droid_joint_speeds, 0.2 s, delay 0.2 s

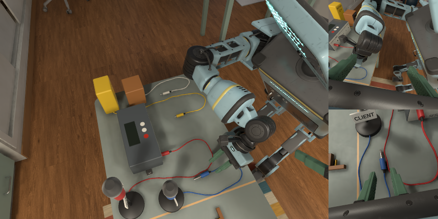R joints 136 5 -93 101 -113 94 103, 528 41 63, 57 -7 -82, -13 -99 0, 30. L joints 110 50 -22 114 -47 91 -22, 372 183 295, -8 -83 -55, -98 17 -11, 110. Torso joints 295. Camera 777 170 783, -25 -49 -83, -85 52 -5

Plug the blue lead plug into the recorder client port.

[-0.06, 0.01, -0.06, -0.10, -0.08, -0.09, -0.07, 0.80, 0.00, 0.00, 0.00, 0.00, 0.00, 0.00, 0.00, 0.00, 0.000]
